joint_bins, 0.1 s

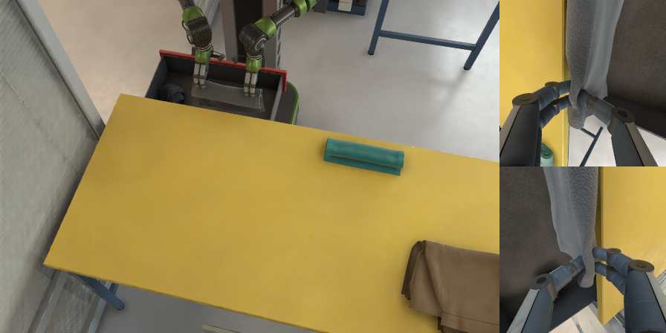R joints -36 -25 114 5 -95 36, 314 -94 851, 53 0 -85, 85 0 53, 5, tips 0 -2 145, 12 20 146, -12 20 146. L joints -34 -26 114 4 -95 34, 314 103 851, 53 0 -85, -85 0 -53, 2, tips 0 -1 144, 12 -20 146, -12 -20 146. Torso joints 738. Base. Camera 1394 412 2328, -45 -14 -88, -24 97 -3

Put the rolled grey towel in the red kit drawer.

128 128 126 127 131 128 0 128 128 128 128 128 128 128 128 128 128 128 127 128 131 128 0 128 128 128 128 128 128 128 128 128 128 128 128 128
